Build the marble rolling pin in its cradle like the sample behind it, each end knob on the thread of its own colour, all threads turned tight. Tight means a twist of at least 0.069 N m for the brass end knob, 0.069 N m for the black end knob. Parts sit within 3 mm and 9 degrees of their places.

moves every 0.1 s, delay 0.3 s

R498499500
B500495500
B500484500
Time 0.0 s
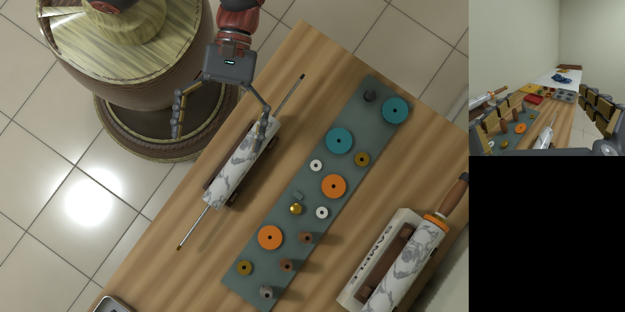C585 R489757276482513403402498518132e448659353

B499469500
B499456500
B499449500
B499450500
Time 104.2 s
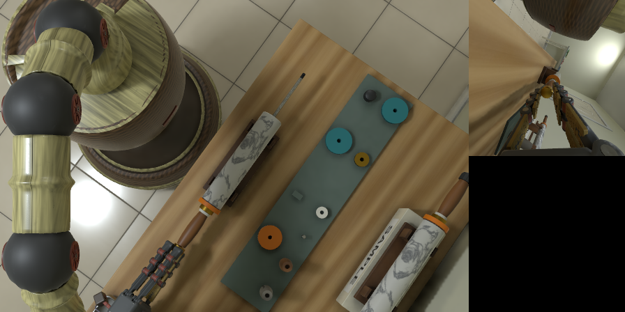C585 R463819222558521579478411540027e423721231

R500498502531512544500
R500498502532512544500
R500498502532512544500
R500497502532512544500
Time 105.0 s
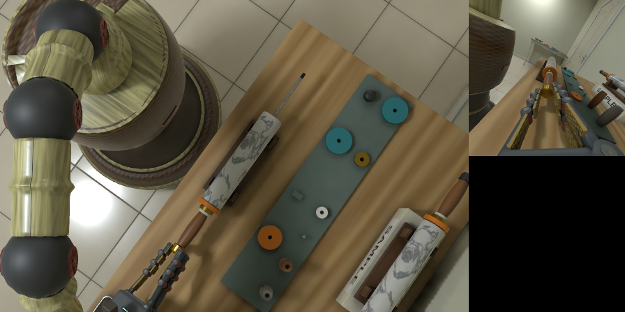C585 R463819222558521579579462452026e423719230

R500498501532512544500
R500498502532512545500
R499498502531512545500
R499498502531512545500
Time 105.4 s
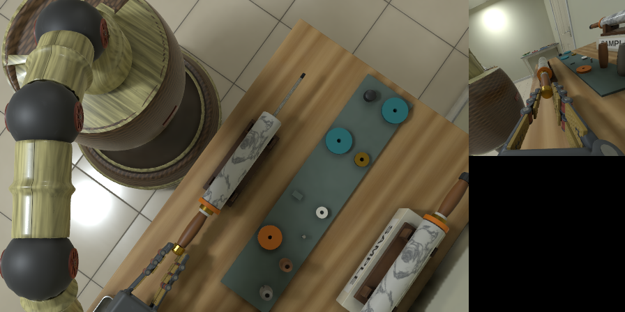C585 R463819222558520579569540439026e423719229

R499498502531512544500
R500498502531512544510
R500498502532512545500
R500498502530511542500
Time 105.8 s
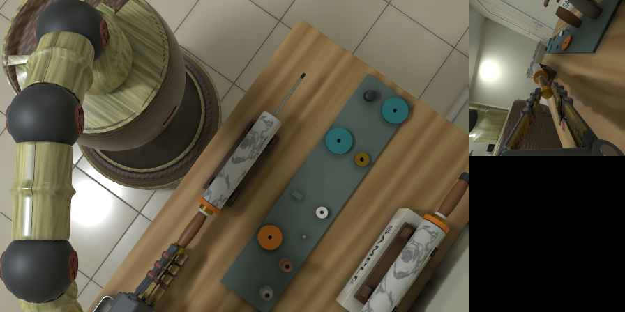C585 R463819222558521579514593465026e423719228

R500497502519507527500
hold
hold
hold
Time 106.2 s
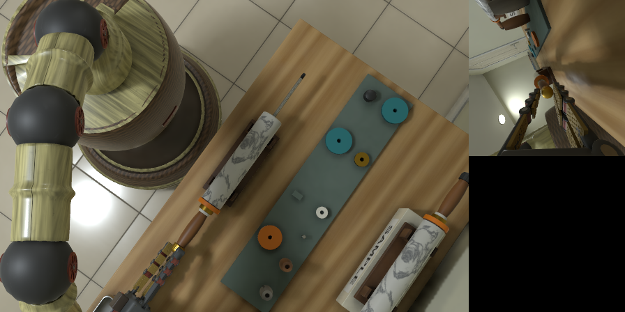C585 R463819222558520579455589510033e423718228

hold
hold
R499499501487496482500
R499499501474491464500
R500498502468488456500
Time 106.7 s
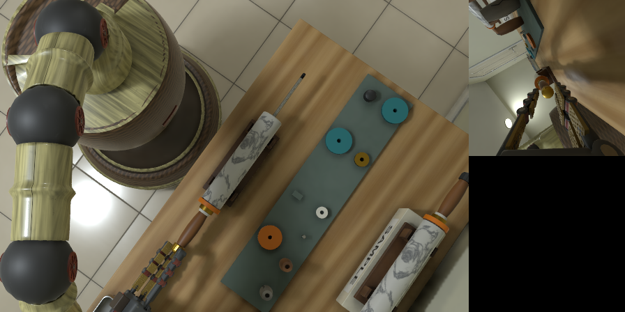C585 R463819222558521579452587513037e423718228

R500498502468488456500
R500498501468488456500
R499498501468488455500
R500498502468488455500
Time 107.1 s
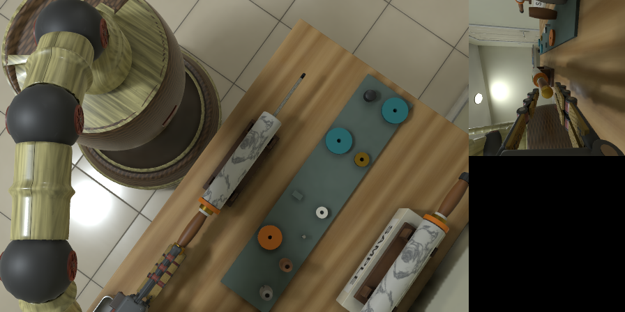C585 R463819222558521579500597475036e423718228

R500499502468489455500
R500499502468489456500
R499498501468488456500
R499498501468488456500
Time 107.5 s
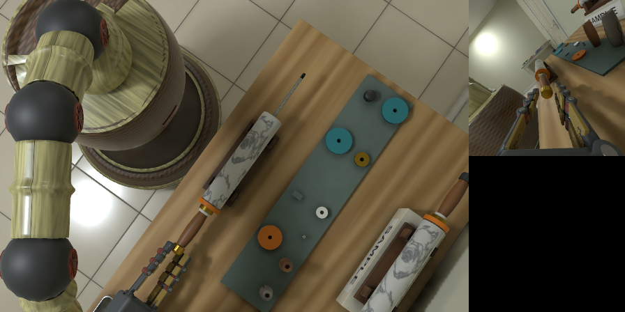C585 R463819222558521579559555441036e423719229

R500498502468488456500
R500498501468488456500
R500498501468488455500
R500498501468488455500
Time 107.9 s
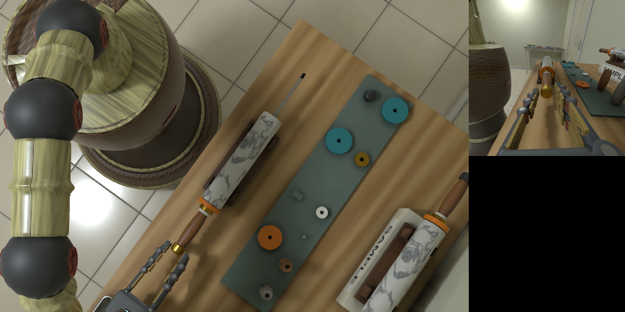C585 R463819222558521578581479445036e423719229

R500498502468488456500
R500498502468488456500
R500499502468488456486
R499499501468488456500
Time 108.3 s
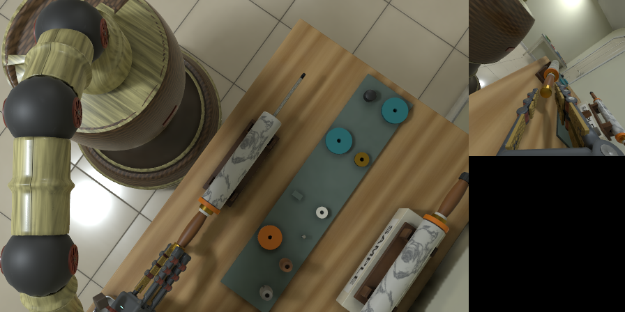C585 R463819222558521578551416484036e423720230

R499498501470489459500
R500498502481493474500
R501498502495498493500
R500499501512505516500
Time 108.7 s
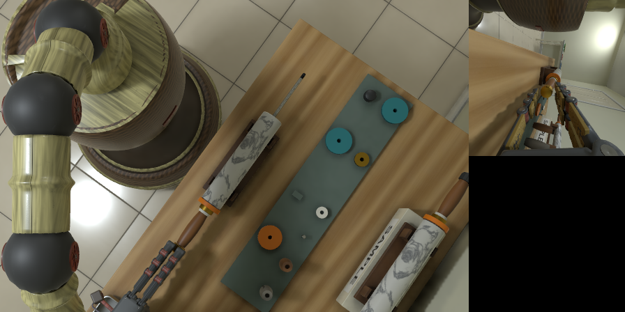C585 R463819222558521579490406533036e423721231

R500498502525509534500
R499498502531511543500
R499498502532512545500
R499497502531512545500
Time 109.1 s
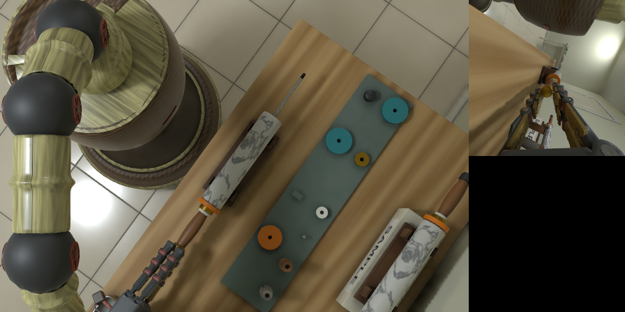C585 R463819222558521578491405531027e423721231

R500497502531512544500
R500497502532512544500
R500497502533512544500
R501497502532512544500
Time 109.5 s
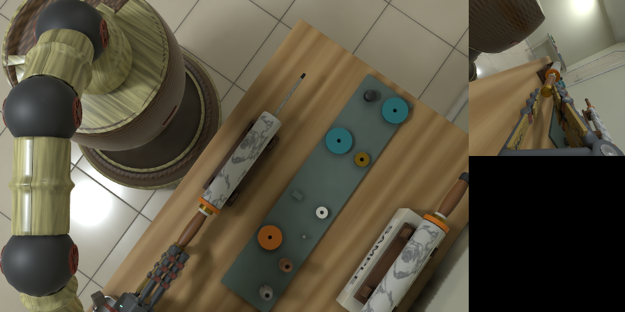C585 R463819222558522579553417483027e423720231

R501497502532512544500
R500497502532512544500
R500498502532512544500
R500498501532513544500
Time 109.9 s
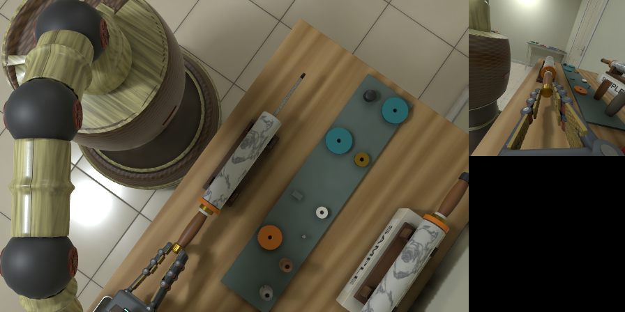C585 R463819222558522579582481445026e423719230

R500498501532513544500
R500498501531512544500
R500498501531512544500
R500498501532512545500
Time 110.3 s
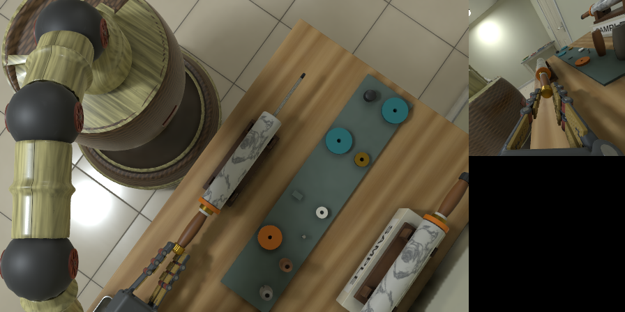C585 R463819222558521579558558442026e423719229

R500498501532513545510
R500498501531512545500
R500498501529511541500
R500498501518507526500
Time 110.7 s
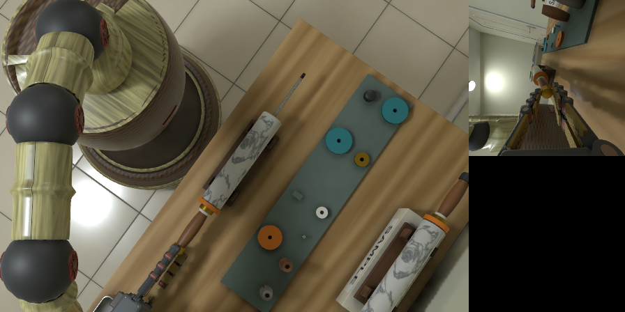C585 R463819222558520579498597477027e423719228

R499498502507503510500
hold
hold
hold
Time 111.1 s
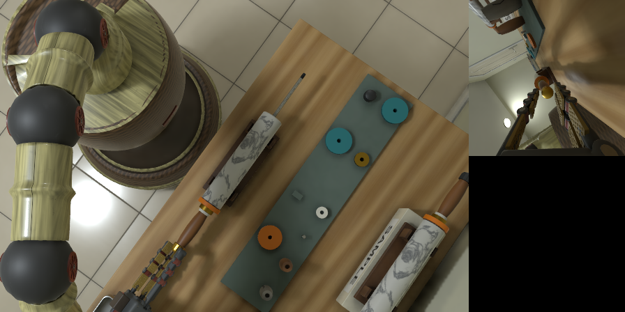C585 R463819222558521579452587512037e423718228

hold
hold
hold
hold
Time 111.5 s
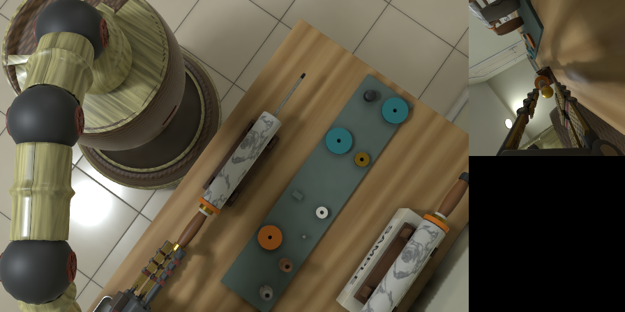C585 R463819222558521579452587513037e423718228

hold
hold
hold
hold
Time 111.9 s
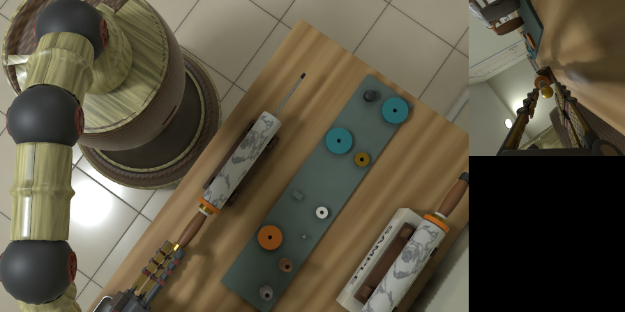C585 R463819222558521579452587513037e423718228

hold
hold
hold
R500498501487495482500
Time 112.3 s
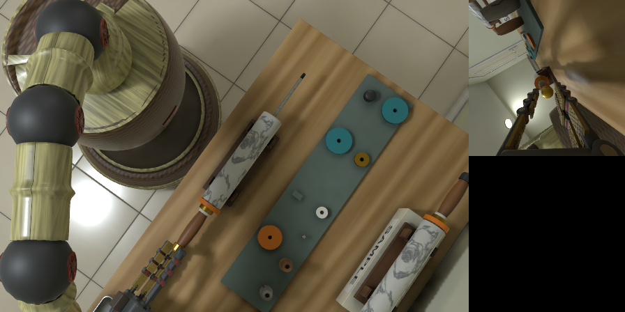C585 R463819222558521579452587513037e423718228

R500498501474490464500
R500498501468488456500
R500499502468489456500
R500498502468489456500
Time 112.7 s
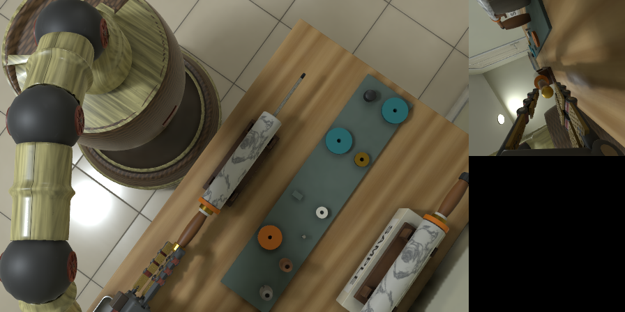C585 R463819222558521579468595499037e423718228

R499498502468488456500
R499498501468488455500
R500499501468488455500
R500499502468488456500
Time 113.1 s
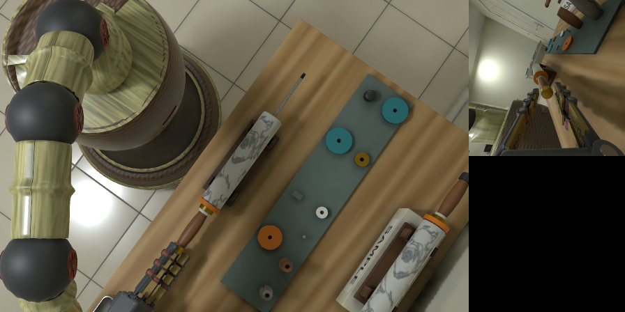C585 R463819222558521578532583454037e423718228

R500498501468488456500
R500498501468488456500
R500499502468488456500
R499498502468488455500
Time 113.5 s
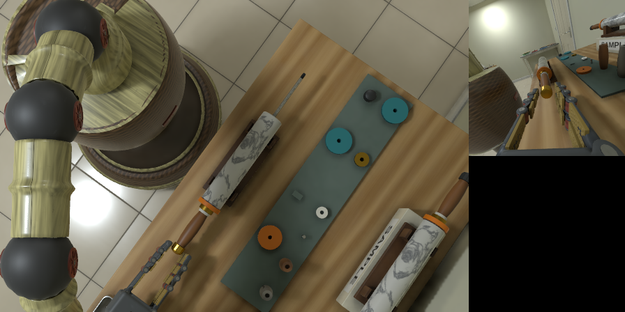C585 R463819222558521579576519438037e423719229

R499498501468488455500
R500498501468488456500
R500498502468488456500
R500498502468488456500
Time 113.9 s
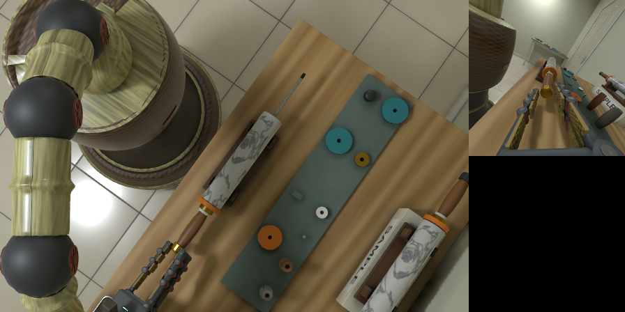C585 R463819222558521579572442462037e423719230

R500498501469488456500
R500499501469488456500
R500499501470489458500
R499498502481493473500
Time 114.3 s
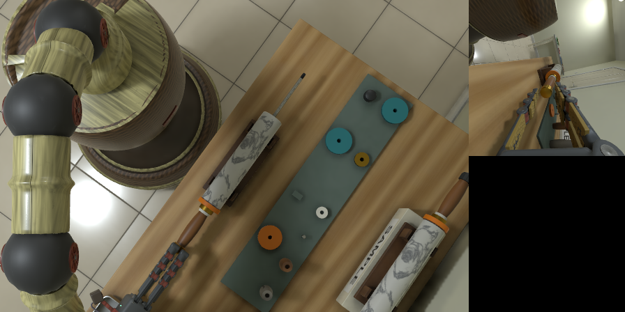C585 R463819222558521579522403510037e423720231

R499498502493498490500
hold
R500498501500500500482
hold
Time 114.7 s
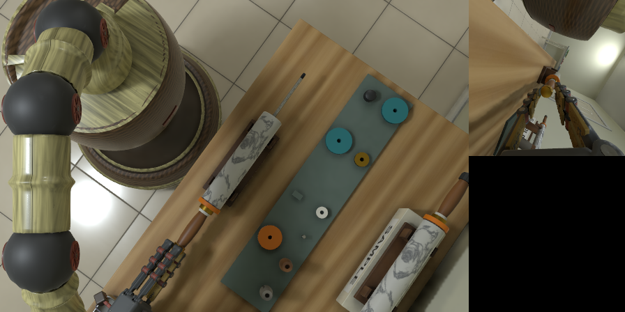C585 R463819222558520579474413542037e423721231

R500499502
R500499502
hold
hold
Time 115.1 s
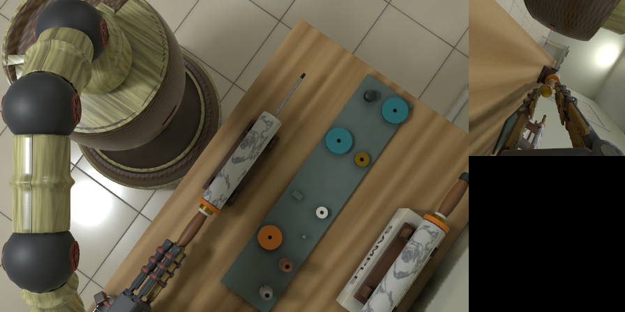C585 R463819222558520579473413542037e423721231

hold
hold
hold
hold
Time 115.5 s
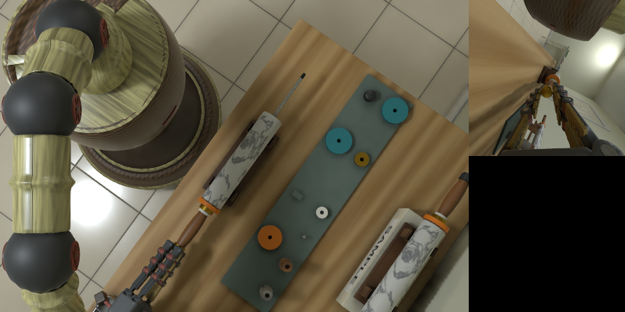C585 R463819222558520579473413542027e423721231

R500498502501501503500
R500498502511504517500
R500498502522508532500
R500498502528511539500
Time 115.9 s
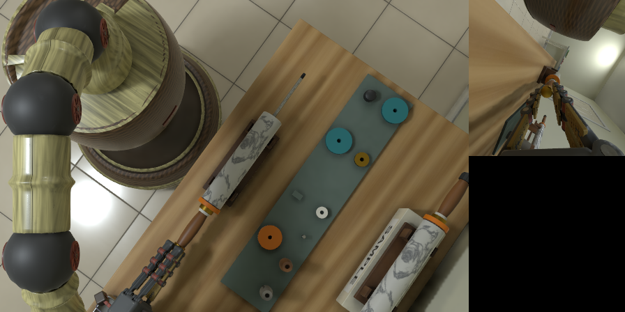C585 R463819222558520579474413542026e423721231

R500498502528511540500
R500497502528511540500
R500497502529511541500
R500497502529511541500
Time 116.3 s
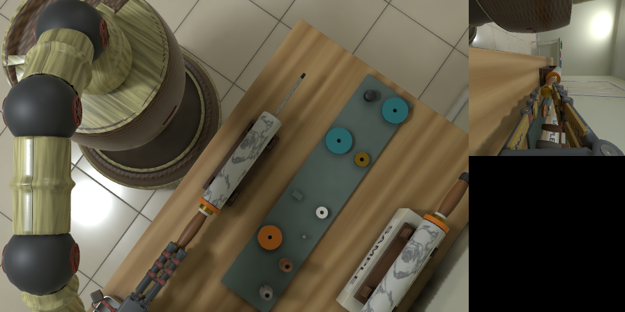C585 R463819222558520579519402511026e423721231

R500497502529511540500
R500497502529511540500
R500498502530511540500
R500497502529511540500
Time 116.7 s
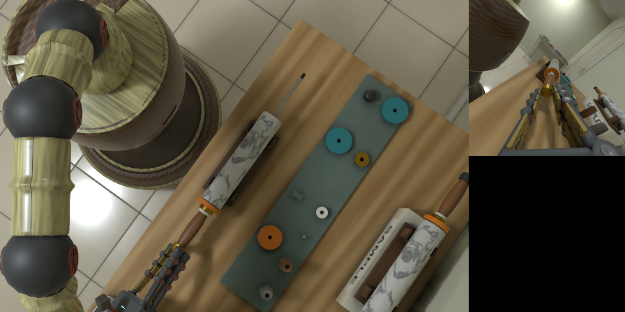C585 R463819222558522579568435467026e423719230

R500497501529511540500
R500497501529511540500
R500498501529512540504
R500498501529512540500
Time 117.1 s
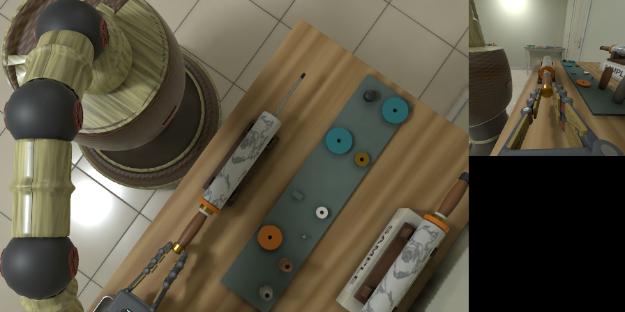C585 R463819222558521579581501441026e423719229

R500498501529512541500
R500498501528512541500
R500498501526511538500
R500498501517507524500
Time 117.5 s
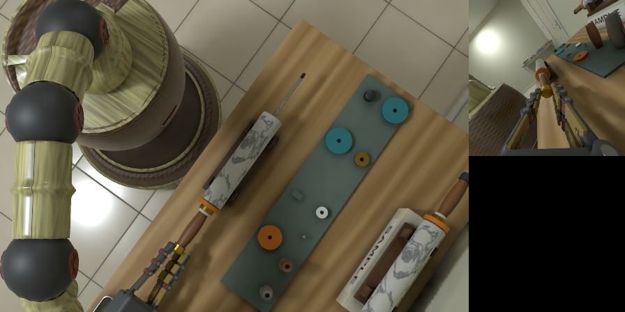C585 R463819222558520579550568446026e423719229

R500498502507503510500
hold
hold
hold
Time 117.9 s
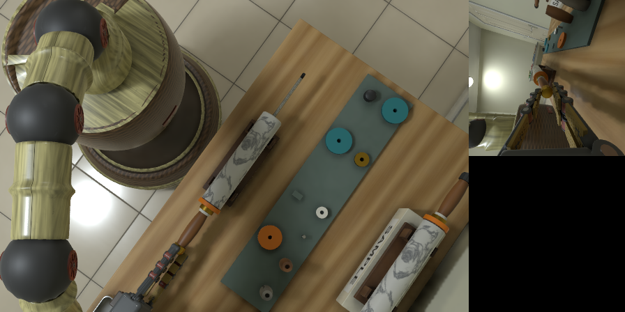C585 R463819222558520579510594468026e423719228

hold
R500498501500500500513
hold
hold
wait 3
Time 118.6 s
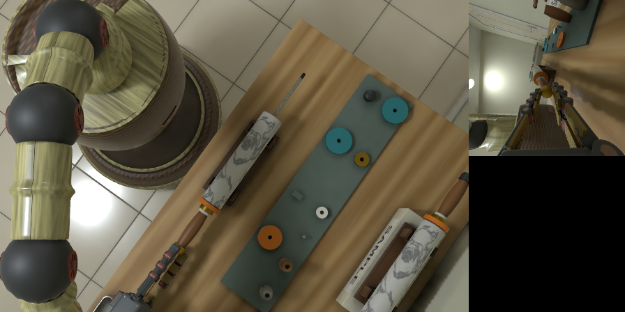C585 R463819222558520579509595469026e423719228

hold
hold
R500499502492497490500
R500499502480493473500
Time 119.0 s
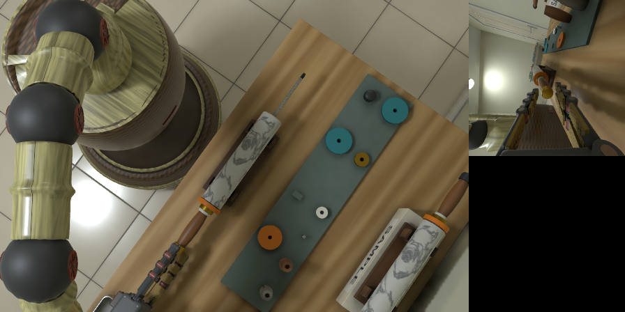C585 R463819222558520579509595469039e423719228

R500498502471490460500
R499498501468488456500
R499498501467488455500
R500498502468488455500
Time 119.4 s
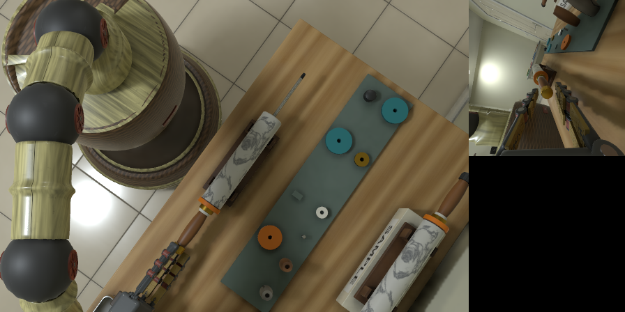C585 R463819222558521579527587458039e423718228

R497496497475491465525
R491491489487495482500
R488486485494496494500
R491481486493495497500
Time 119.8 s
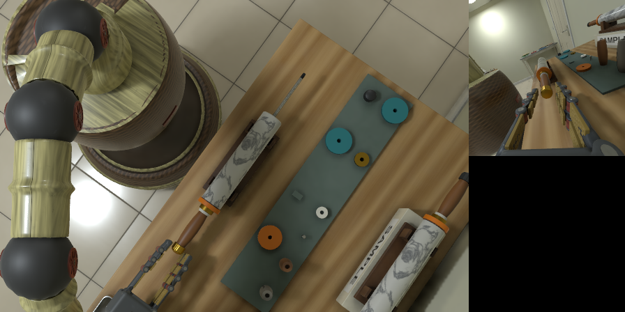C585 R463819222558521579574525438039e423719229

R496478490490492496500
R499477495487489495500
R500478498486488494500
R500477497485488494500
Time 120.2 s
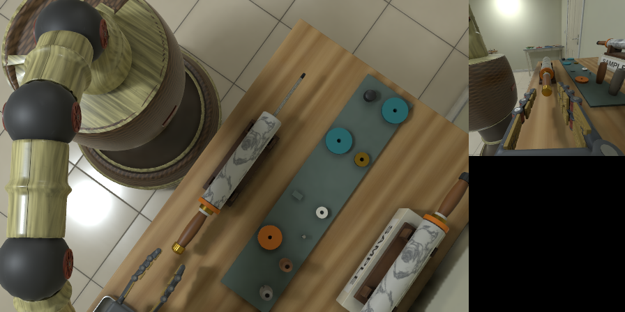C585 R459814217556523579581502442053e422717229

R501478498486488494500
R503480499486488493500
R506484500486489493500
R510489501485489494500
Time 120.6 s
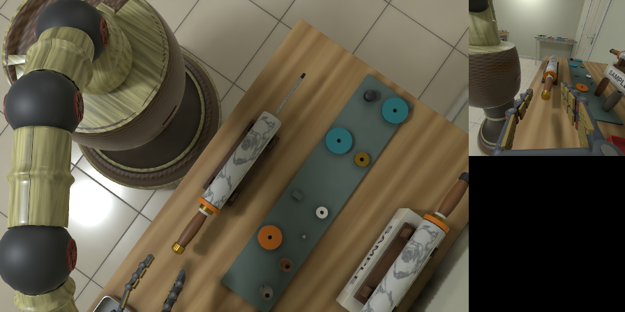C585 R459805214545536582589485457064e426707233

R514493504485488494500
R517497506486488494500
R519500506486488494500
R519501506486489493500
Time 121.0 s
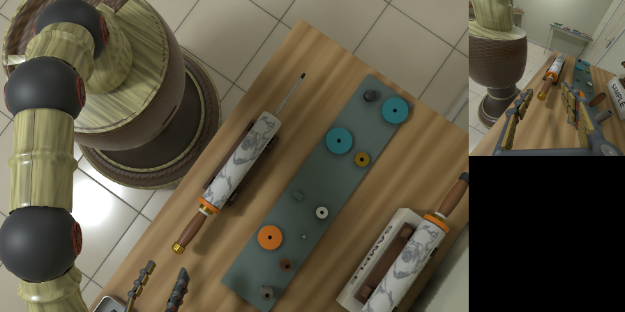C585 R462799214535549579593469478064e431697239

R519500506485489493500
R518500507485489494500
R519499507485489494500
R519500507486488493500
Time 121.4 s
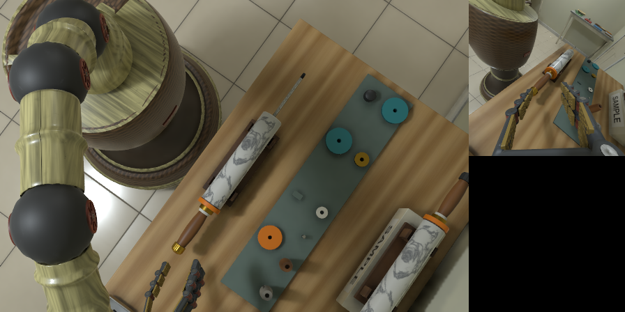C585 R470800216527562573591459502064e437690246

R518500507485488493500
R518501507485489494500
R518500508485489494500
R518500508486489493500
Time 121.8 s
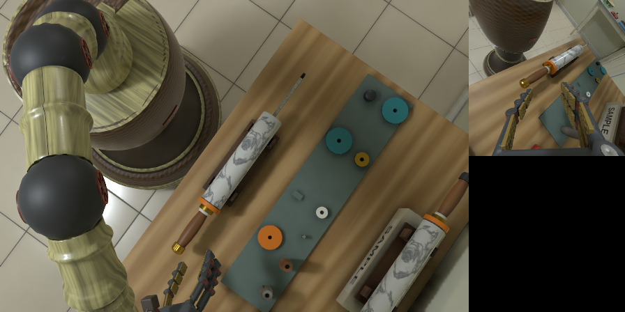C585 R478800218522575563584453526064e442683254

R518500508486489493500
R517501509485489494500
R518501509485489494500
R518501509485488493500
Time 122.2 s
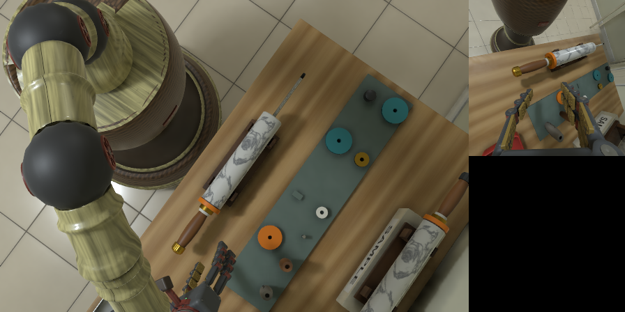C585 R486801220520585549574455550064e446676264

R517501508486488493500
R516501508486489493500
R516501509485489493500
R517501509485489493500
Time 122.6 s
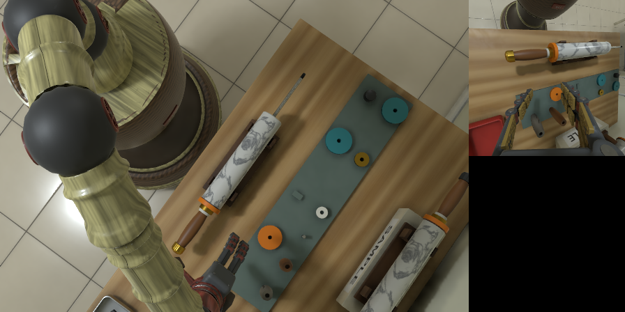C585 R494803224521592533559462571064e447670274

R517502510486488494500
R516503509486488494500
R516503509485489493500
R515503509486489493500
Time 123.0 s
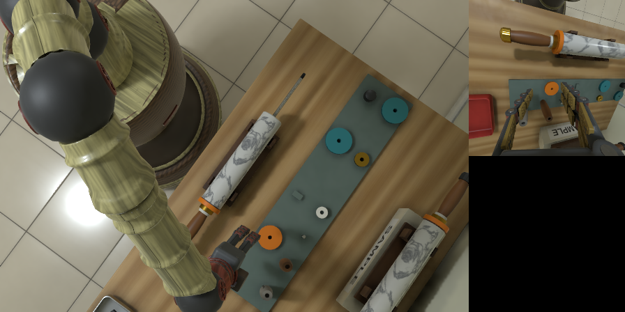C585 R501804227525595516543474586064e448667283

R514506508487490494500
R514512506490492495500
R513520503493495497500
R511527500497497498500
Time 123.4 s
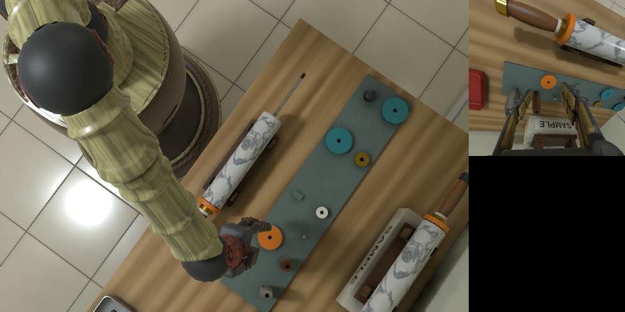C585 R508806230532595501526490596064e447665291

R508526499
R505518500
R502508501
hold
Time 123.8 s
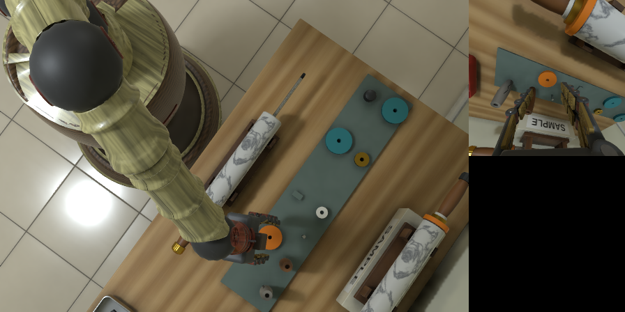C585 R514815231536593494517500599064e450670291

hold
hold
R500499500
hold
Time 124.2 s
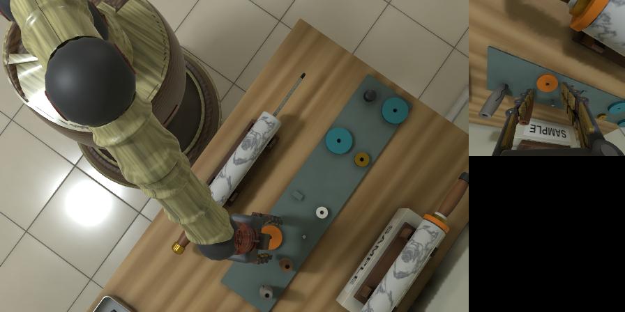C585 R515820231537593494516500599064e452674288

hold
R499499500
hold
hold
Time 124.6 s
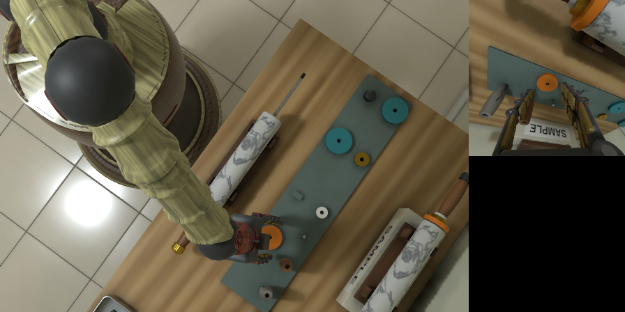C585 R516820231537593494517500599064e452674288

R500498500
hold
R500499501
R500503502
R502507502
R503512502
